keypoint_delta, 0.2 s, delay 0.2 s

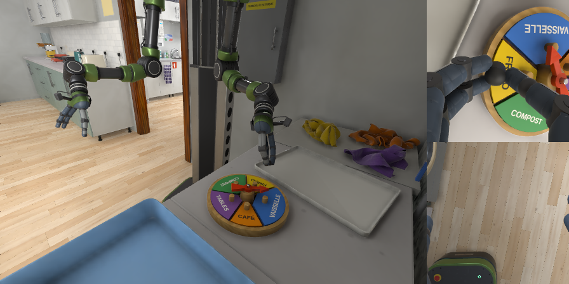R -561 322 744, -23 89 -39, -90 -5 44, 126, tips 0 -75 146, 12 74 147, -12 74 147. L 183 326 542, 12 87 -49, -50 -37 -78, 11, tips 0 14 145, 12 -14 146, -12 -14 147. Base. Camera 417, 1 44 90, 100 -3 0

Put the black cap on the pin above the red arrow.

R500500500 L457474401487531562469517550t500492496i500506497m500508497 B500500500
